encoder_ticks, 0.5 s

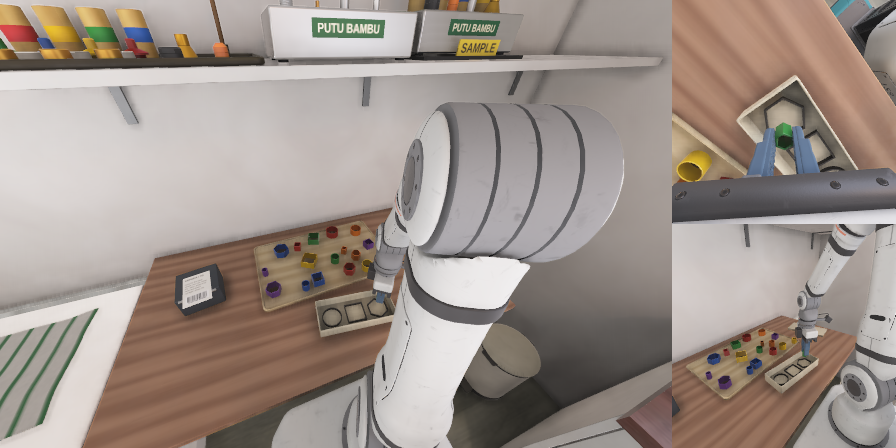R joints 27 1 142 0 37 -80, 324 -134 73, 0 0 -100, -80 61 0, 18. Torso joints 481. Base. Camera 4 121 645, 74 -27 -62, -34 -94 0
2355,2059,3667,2050,2466,1140,18,481,0,0,2048

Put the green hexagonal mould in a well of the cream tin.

2356,2129,3700,2052,2359,1137,33,481,0,0,2048
